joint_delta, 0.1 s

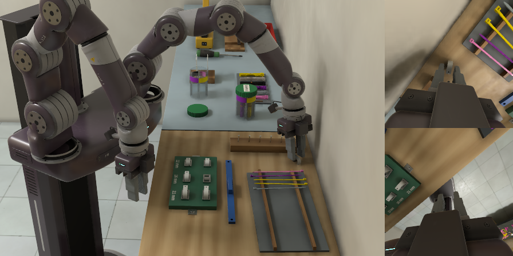R joints -5 -6 33 125 1 28 4, 306 -167 117, 0 0 -100, 0 -100 0, 24. L joints 22 39 25 78 12 31 -63, 518 344 27, 17 -5 -98, -51 -86 -4, 24. Torso joints 656. Base. Camera 1016 -1020 920, -47 73 -49, 84 54 0

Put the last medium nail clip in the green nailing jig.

L500505502498501495498500 B500500500
